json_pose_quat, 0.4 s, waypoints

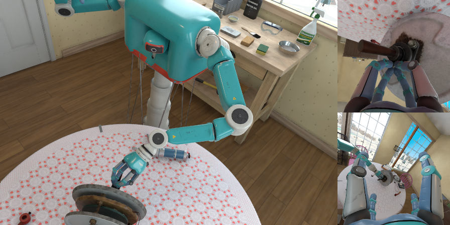R 379 -144 630, 31 95 -7, 91 -32 -27, 126, tips 0 -73 123, 72 0 123, 0 72 123, -72 0 123. L 594 367 166, 84 -5 -54, -37 67 -65, 5, tips 0 11 122, 12 0 122, 0 -7 120, -7 0 120. Camera 856 741 986, -56 -43 -70, -70 70 13
{"right": {"position": [0.379, -0.144, 0.630], "rotation": [0.472, -0.646, -0.344, -0.492], "gripper": 0.126, "thumb": [0.000, -0.073, 0.123], "index": [0.072, 0.000, 0.123], "middle": [0.000, 0.072, 0.123], "ring": [-0.072, 0.000, 0.123]}, "left": {"position": [0.594, 0.367, 0.166], "rotation": [0.429, -0.346, 0.805, -0.218], "gripper": 0.005, "thumb": [0.000, 0.011, 0.122], "index": [0.012, 0.000, 0.122], "middle": [0.000, -0.007, 0.120], "ring": [-0.007, 0.000, 0.120]}}

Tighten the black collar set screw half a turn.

{"right": {"position": [0.380, -0.144, 0.630]}, "left": {"position": [0.593, 0.366, 0.166], "rotation": [0.420, -0.298, 0.821, -0.244], "gripper": 0.000, "thumb": [0.000, 0.007, 0.120], "index": [0.004, 0.000, 0.119], "middle": [0.000, -0.005, 0.118], "ring": [-0.005, 0.000, 0.118]}}
